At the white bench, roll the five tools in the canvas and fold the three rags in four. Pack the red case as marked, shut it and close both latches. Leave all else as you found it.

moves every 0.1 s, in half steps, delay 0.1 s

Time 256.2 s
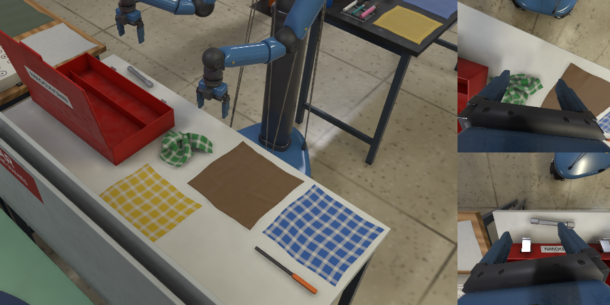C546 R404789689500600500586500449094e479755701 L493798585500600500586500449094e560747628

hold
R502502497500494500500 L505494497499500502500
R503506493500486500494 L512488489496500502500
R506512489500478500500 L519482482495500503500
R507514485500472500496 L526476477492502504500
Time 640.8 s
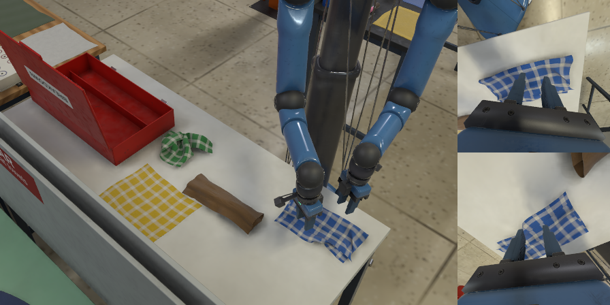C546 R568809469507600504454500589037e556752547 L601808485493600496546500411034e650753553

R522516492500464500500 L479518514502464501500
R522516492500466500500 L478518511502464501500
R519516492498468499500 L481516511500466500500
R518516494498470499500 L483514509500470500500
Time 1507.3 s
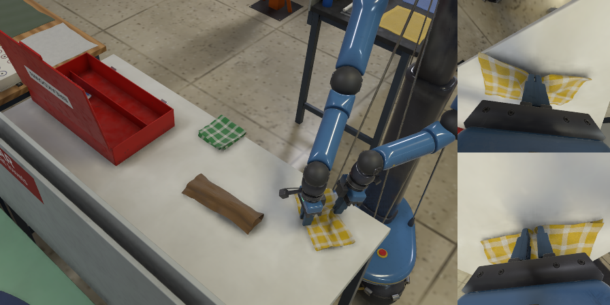C546 R572826484500600500480500598016e599733551 L598821490474596494522500403002e686754527

hold
R500502503
hold
R502504501500500500507
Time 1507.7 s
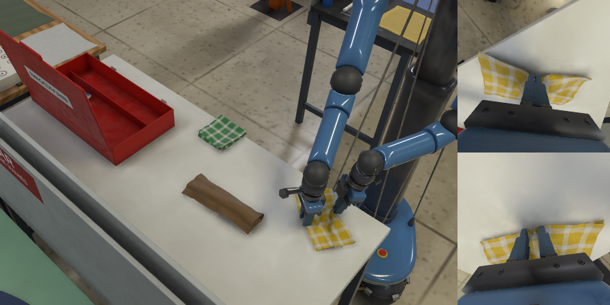C546 R572826484500600500480500598022e599734551 L598821490474596494522500403002e686754527

hold
hold
hold
R500502503500500500507
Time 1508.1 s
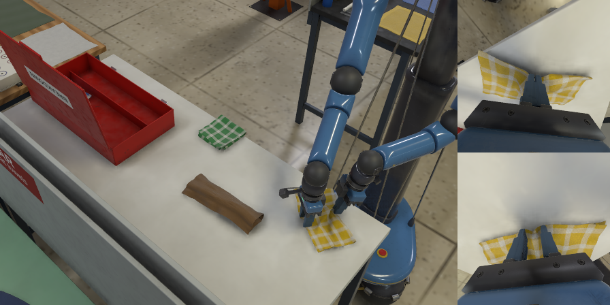C546 R572826484500600500480500598029e599734551 L598821490474596494522500403002e686754527

hold
R500504500
hold
hold
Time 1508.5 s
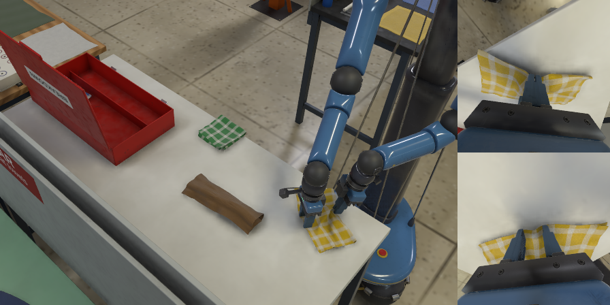C546 R572826484500600500480500598036e599734552 L598821490474596494522500403002e686754527

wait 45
R500504503500500500506
hold
hold
hold
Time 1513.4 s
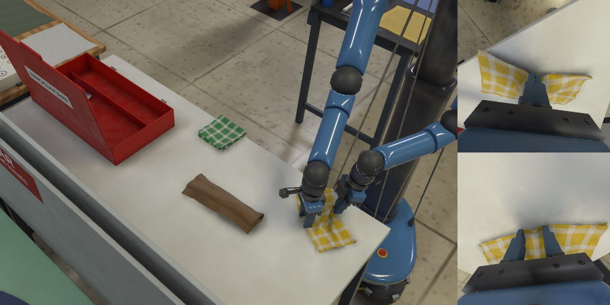C546 R572826484500600500480500598042e599734552 L598821490474596494522500403002e686754527

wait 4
R500496500
R500492503
R501490506501502498500
R503490510
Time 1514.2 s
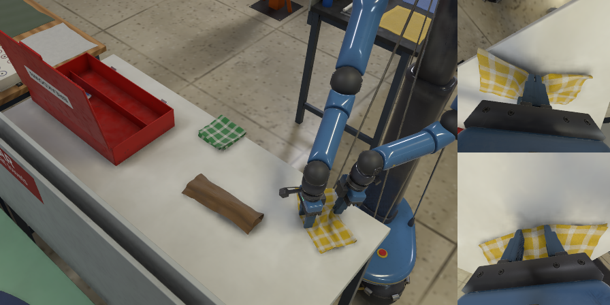C546 R572825484500600500480500598042e599735553 L598821490474596494522500403002e686754527

R501498511500500500500
R503506512
R501508506
R500510503
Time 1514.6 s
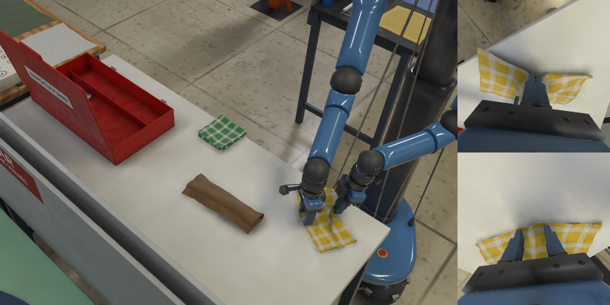C546 R573825486500600500481500598042e600737555 L598821490474596494522500403002e686754527

hold
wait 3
R500502500
R500504500
hold
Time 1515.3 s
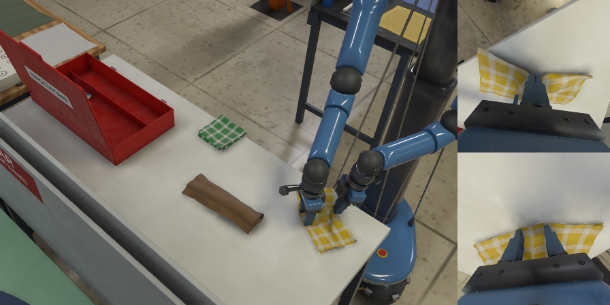C546 R573826487500600500481500598042e600737555 L598821490474596494522500403002e686754527

R500504500
R500506500500500500493
hold
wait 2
R499504502
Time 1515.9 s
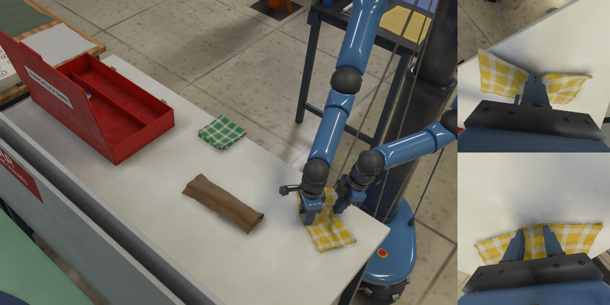C546 R573826487500600500481500598036e600737555 L598821490474596494522500403002e686754527

hold
R499504502500500500496
hold
hold
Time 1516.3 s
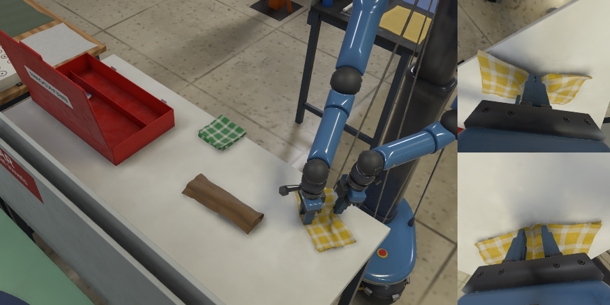C546 R573826487500600500481500598032e600737555 L598821490474596494522500403002e686754527

R502506501
R502506501502500501494
hold
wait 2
R500506503500500500495
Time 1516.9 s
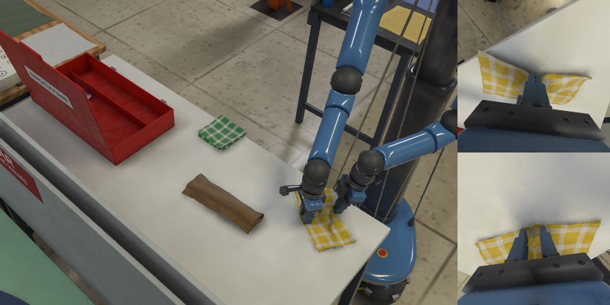C546 R573826486500600500481500598026e600736555 L598821490474596494522500402002e686754527

hold
hold
R500504503
R500504503501500498495
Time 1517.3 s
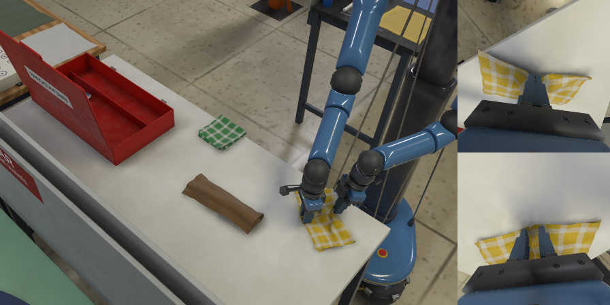C546 R573826486500600500481500598022e600737555 L598821490474596494522500403002e686754527

hold
hold
hold
R499506502500500500494
hold
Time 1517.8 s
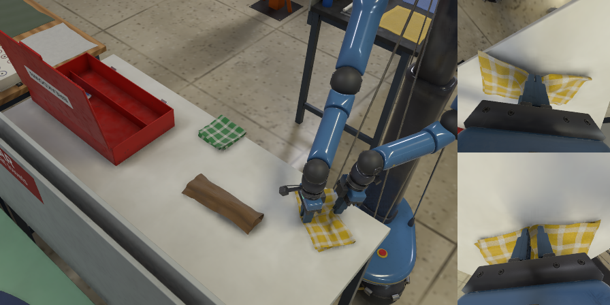C546 R573826487500600500481500598018e600737555 L598821490474596494522500402002e686754527

R500504503
hold
R500506500502500501497
R500506500502500501505
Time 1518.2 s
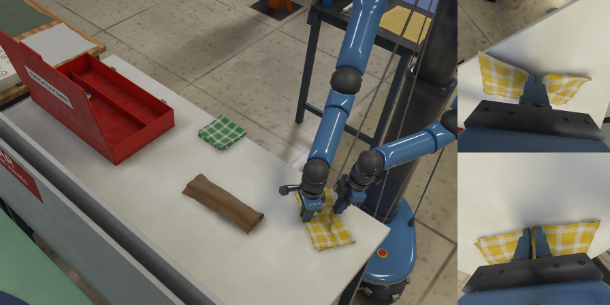C546 R573826487500600500481500598012e600737555 L598821490474596494522500403002e686754527

R500506503500500500509
R500506503
R500504503500500500497
hold
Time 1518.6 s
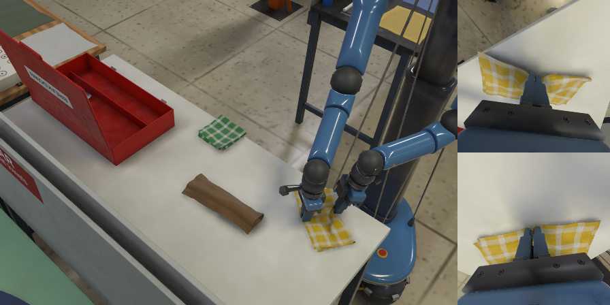C546 R573826487500600500481500598008e600737555 L598821490474596494522500403002e686754527

R500506500
R502506501501500498504
R500506503
hold
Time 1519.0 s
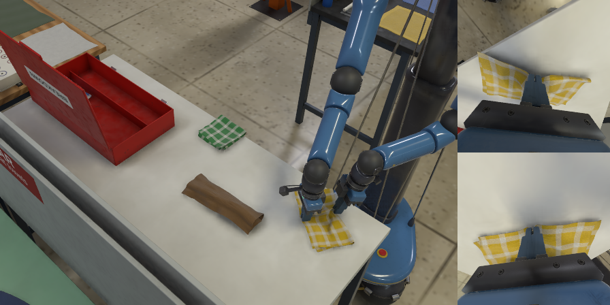C546 R573826486500600500481500598003e600736555 L598821490474596494522500403002e686754527

R500506503500500500495
hold
hold
hold
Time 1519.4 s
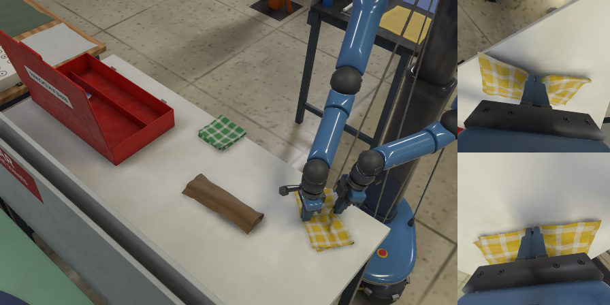C546 R573826486500600500481500598003e600736555 L598821490474596494522500403002e686754527

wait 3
R500504503
hold
hold
R500498500501500498500
R499494502502500494500
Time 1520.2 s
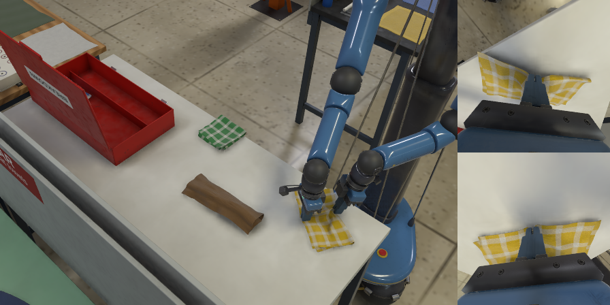C546 R573826487501600500481500598002e600737555 L598821490474596494522500403002e686754527

R499488502502500491500
R500484500502500488500
R501482498503500487500
R502482501503500487500
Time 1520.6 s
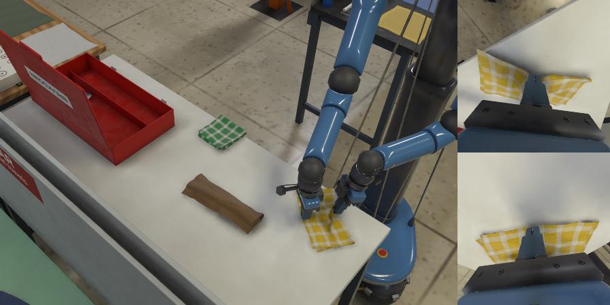C546 R572823487508600502481500598002e598735554 L598821490474596494522500403002e686754527

R500484500502500491500
R502490501502500494500
R500494500
hold
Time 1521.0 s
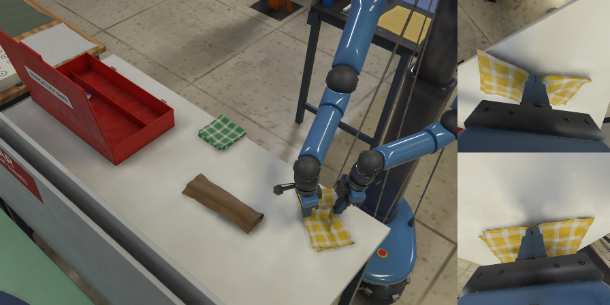C546 R573821487514599504481499598002e596733552 L598821490474596494522500403002e686754527

hold
hold
R502506501496500512500
R502510501494500521500
R503506502496500515500
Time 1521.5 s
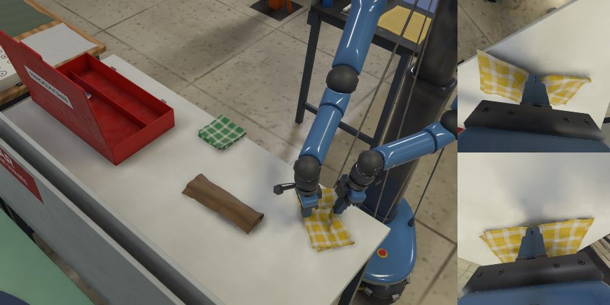C546 R572821487511599502481500598002e597735554 L598821490474596494522500403002e686754527

hold
hold
hold
R500502500500500500530
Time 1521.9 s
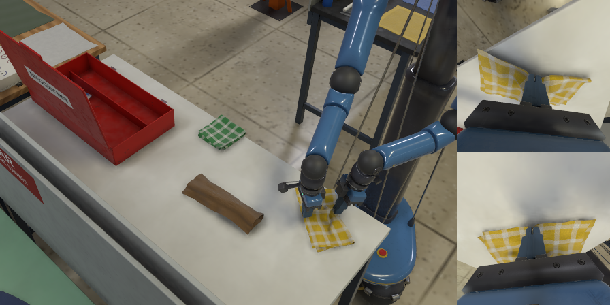C546 R573822487504600501481500598002e600737556 L598821490474596494522500403002e686754527

R500500500
hold
hold
hold
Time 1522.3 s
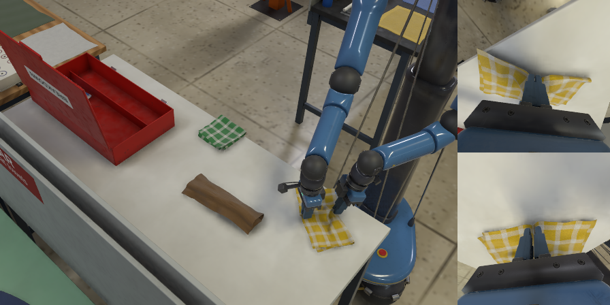C546 R573822487504600501481500598016e600737556 L598821490474596494522500403002e686754527

hold
hold
hold
R504502501499500502500
R506504502498502506500
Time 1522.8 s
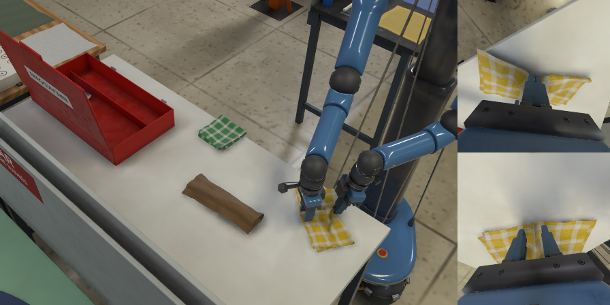C546 R573822487504600501481500598032e600737556 L598821490474596494522500403002e686754527

R506506502499502507500
R504508501499500504500
R502512501
R500514500
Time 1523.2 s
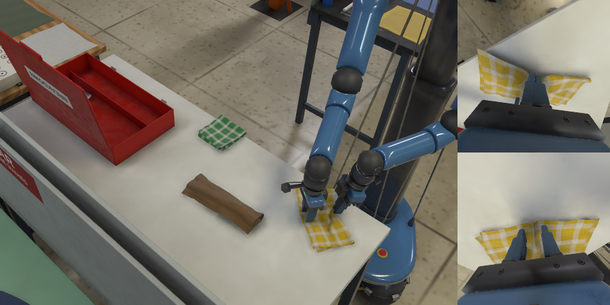C546 R574824487500600500481500598032e601739558 L598821490474596494522500403002e686754527

R500510500
R500506500
hold
R500500500
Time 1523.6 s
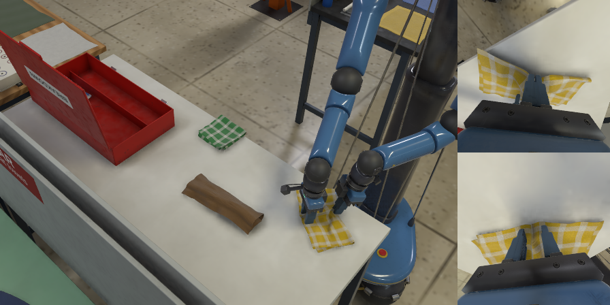C546 R574826487500600500481500598032e601738557 L598821490474596494522500403002e686754527

hold
hold
R500502500
R500504500
R500506500
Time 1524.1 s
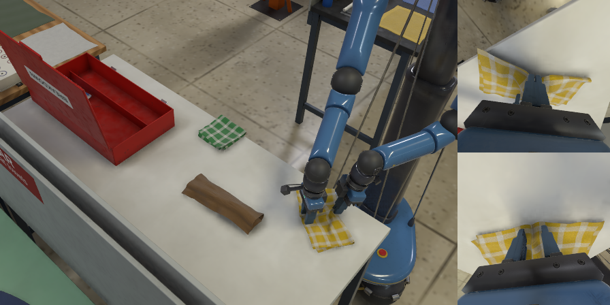C546 R574826487500600500481501598032e601738557 L598821490474596494522500403002e686754527

R502506501
R502506501500500500494
R502508501
hold
R502510501
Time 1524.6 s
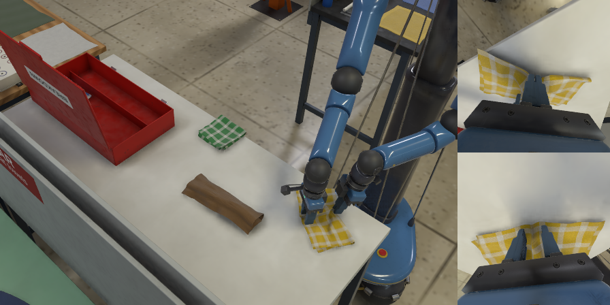C546 R574826487500600499481500598032e601738556 L598821490474596494522500403002e686754527

hold
hold
R500510503500500500496
hold
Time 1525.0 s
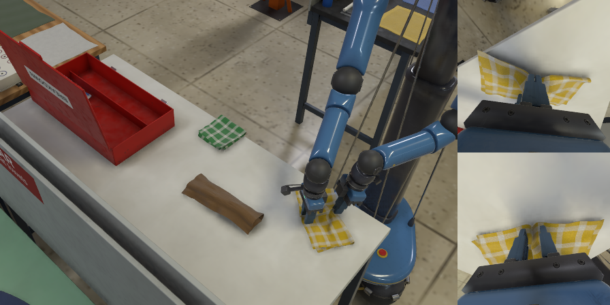C546 R574826487500600499481501598023e601737556 L598821490474596494522500403002e686754527

hold
hold
R502510504501500498495
hold
hold
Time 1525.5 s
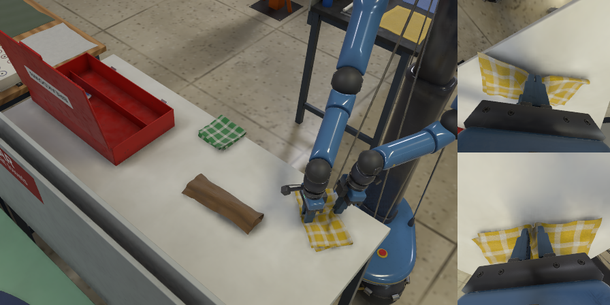C546 R574826487500600500481500598019e601737556 L598821490474596494522500403002e686754527

hold
R502510504500500500496
hold
hold
hold
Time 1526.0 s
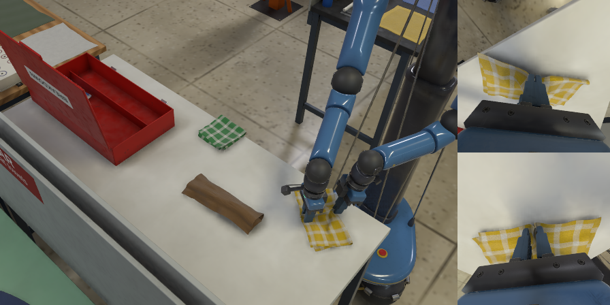C546 R574826487499600499481501598015e601738556 L598821490474596494522500403002e686754527

R500510503501500498495
hold
R502508504
hold
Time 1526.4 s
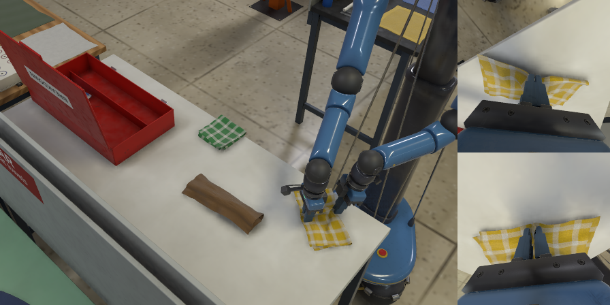C546 R574826487500600500481500598011e601737556 L598821490474596494522500403002e686754527

R500510503500500500497
hold
R502510504
hold
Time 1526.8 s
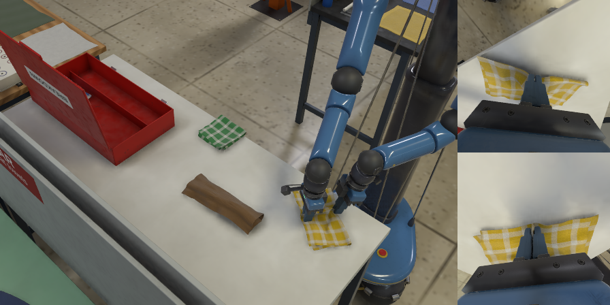C546 R574826487500600499481501598007e601738556 L598821490474596494522500403002e686754527

R502510504501500498497
R502512504
R502512504500500500504
hold
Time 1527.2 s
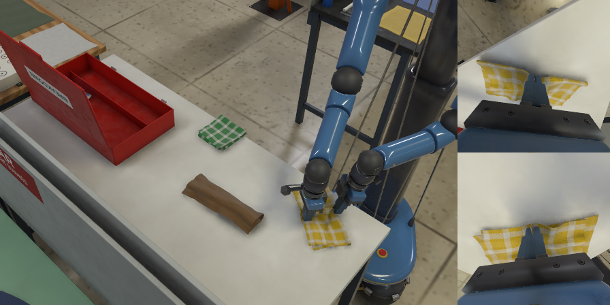C546 R574826487500600499481501598003e601737556 L598821490474596494522500402002e686754527

R502510504501500498495
hold
hold
hold
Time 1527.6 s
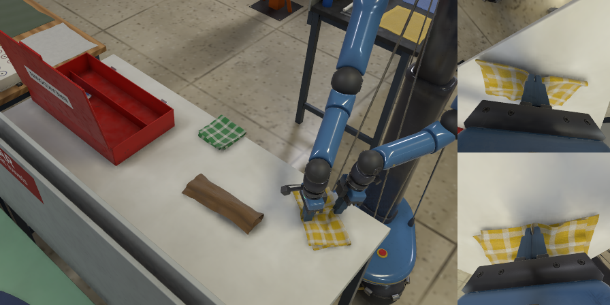C546 R574826487500600499481501598005e601737556 L598821490474596494522500403002e686754527

R502512504
hold
R502510504
hold
hold
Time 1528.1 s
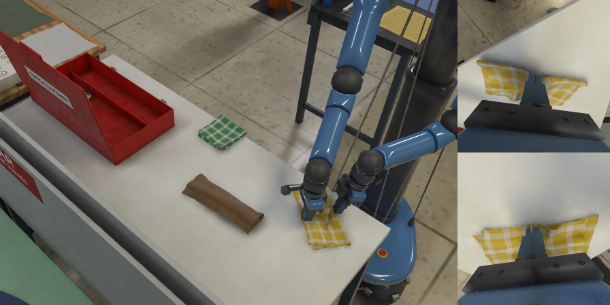C546 R574826487500600499481501598002e601737556 L598821491474596494522500403002e686754527

hold
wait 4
R502504504502500497500 L498498499
R502498504502500494500 L498496499
R500488503502500491500 L498492499501500498500
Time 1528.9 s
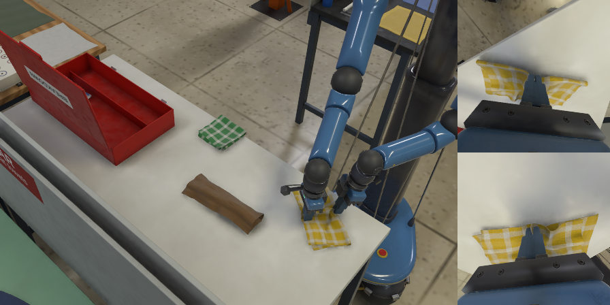C546 R574826487502600500481500598002e601737556 L598821490474596494522500403002e686754527

R499480502502500488500 L499490502
R500476500503498487500 L499490502500500497500
R500476500504498488500 L500490500501500496500
R500480500503500490500 L498492499
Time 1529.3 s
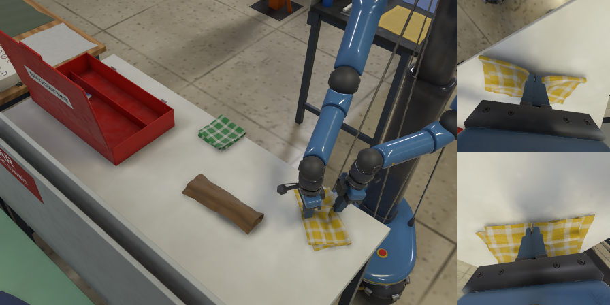C546 R574822487510599502480500598002e598736555 L598819490476597494522500402002e685754527

R502486501 L500494500
R500492500500500497500
R500498500501500498500
L500500500
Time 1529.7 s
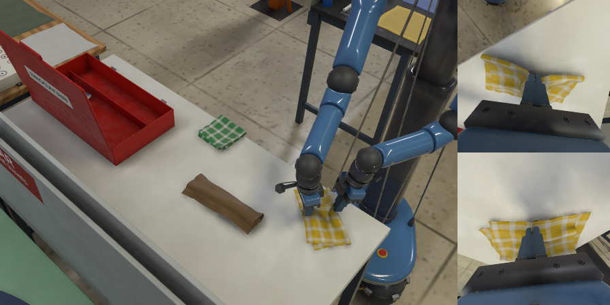C546 R574819487514599503480500598002e597735554 L598818490476597495522500403002e684754526

hold
hold
R500494500 L500496500
R502488501 L500490500500500497500
R502484501500500497500 L502486501
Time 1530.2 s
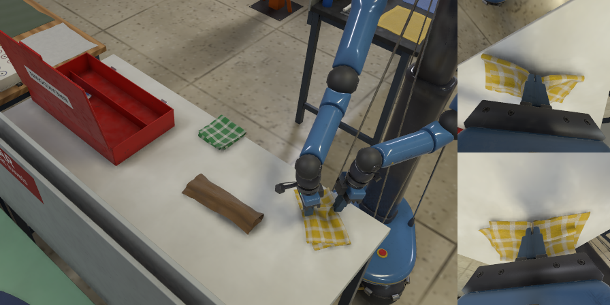C546 R574819487514599503480499598002e597735554 L598818490476597495522500403002e684753526

R500480500 L502482501501500496500
R498478499500500497500 L502482501
R500480500501500496500 L500484500501500496500
R501484498 L500486500
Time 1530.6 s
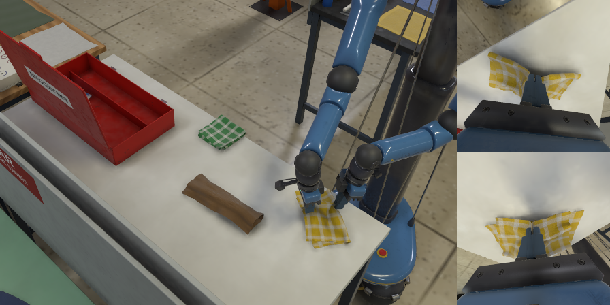C546 R574814487516599503480500598002e597736555 L598814490479598495522500402002e683753526

R501488498 L500490500
L500494500
hold
hold
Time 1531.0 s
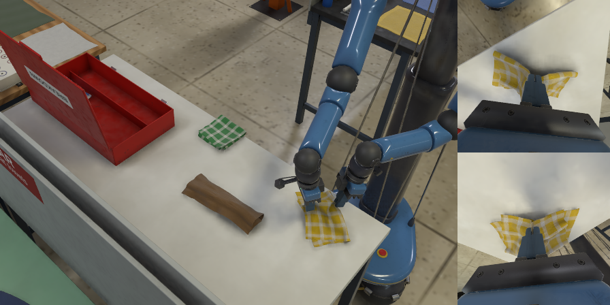C546 R574812486517598503480500598002e597736555 L598812490481598496522500402002e682753526

hold
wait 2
R497488500497506500500 L500490497497506498500
R497476500493510502500 L499478494495510496500
R497466500492512504500 L498466493494514495500
